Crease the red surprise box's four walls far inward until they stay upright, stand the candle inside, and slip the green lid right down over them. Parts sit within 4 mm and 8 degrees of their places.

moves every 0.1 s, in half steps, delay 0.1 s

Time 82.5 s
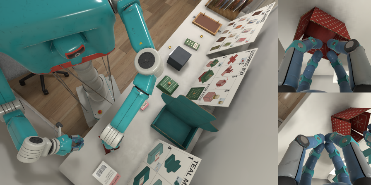C569 R438689254550586510574463444004t500491623i509500624m500509624r491500624e360671291 L477691255489599493598512517015t500515623i514500623m500486623r485500623e513610319

R472492522500514500500 L487502495511472488500
R472494522500514500500 L488514497510476490500
R471494520500514500500 L490526498506482493500
R470492522500512500500 L496532499503490497500
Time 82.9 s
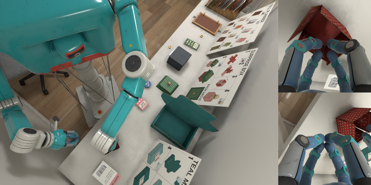C569 R432688258551586504567463436004t500491623i509500624m500509624r491500624e354675296 L474692254498600499593502537015t500515623i514500623m500486623r485500623e502612316

R473494520500512500500 L498528500500496498500
R483496512 L500516502
L500504502
hold
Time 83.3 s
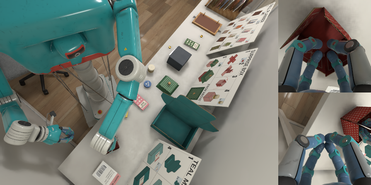C569 R426687262551586500562463431004t500491623i509500624m500509624r491500624e350677301 L474699254500600501591500541015t500515623i514500623m500486623r485500623e498617316

hold
Lt500504500i504500500m500496500r496500500
Lt500511500i511500500m500489500r489500500
R500496502500502500500 Lt500510500r490500500
